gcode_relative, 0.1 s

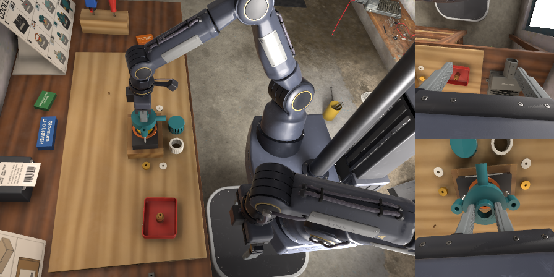R 514 -204 162, 0 0 -100, -1 100 0, 33. L 296 217 299, 0 0 -100, 0 100 0, 110. Base. Camera 491 411 1013, -17 -51 -84, -99 12 12

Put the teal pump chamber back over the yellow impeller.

T1 G91 G1 X-0.1 Y0.0 Z-2.3 A0.0 B0.0 C0.0 S0.0
